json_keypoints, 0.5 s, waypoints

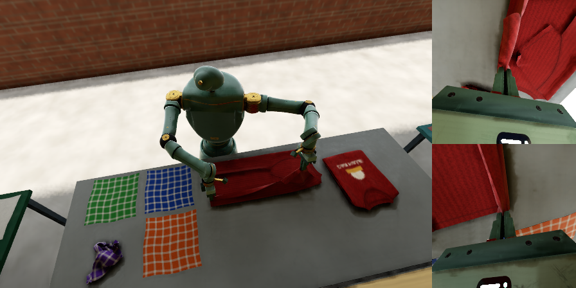R 629 33 861, 23 6 -97, 93 29 24, 4. L 467 519 972, 22 7 -97, -93 -30 -23, 4. Base. Camera 1112 155 1955, -61 -9 -78, -10 99 -4
{"right": {"points": [601.8, 25.8, 977.5, 618.3, 29.8, 858.1, 640.4, 36.8, 863.7]}, "left": {"points": [441.1, 510.3, 1089.0, 456.0, 515.1, 969.4, 478.1, 522.3, 974.9]}, "base": [0.0, 0.0, 0.000]}

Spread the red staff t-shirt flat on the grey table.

{"right": {"points": [609.1, 47.4, 978.0, 627.9, 52.1, 859.1, 646.4, 57.9, 864.0]}, "left": {"points": [450.4, 532.3, 1089.8, 463.5, 536.6, 969.9, 487.1, 544.2, 975.4]}, "base": [-8.1, -21.6, 0.000]}
